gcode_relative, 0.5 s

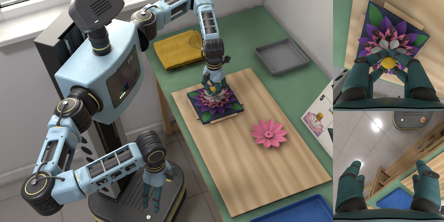R 382 -285 197, 0 0 -100, 0 100 0, 112, tips 19 -66 131, 19 66 131, -19 66 131, -19 -66 131. L 346 248 90, 0 0 -100, 94 -34 0, 0, tips 19 7 131, 19 -9 131, -19 -7 131, -19 9 130. Base. Camera 756 -761 1250, -36 55 -76, 89 44 -10

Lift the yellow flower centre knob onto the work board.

T2 G91 G1 X0.2 Y0.0 Z0.8
T2 M100 (thumb) 0.0 2.0 1.0
T2 M100 (index) 0.0 -2.4 1.1
T2 M100 (middle) 0.0 -2.2 1.5
T2 M100 (ring) 0.0 2.0 2.0
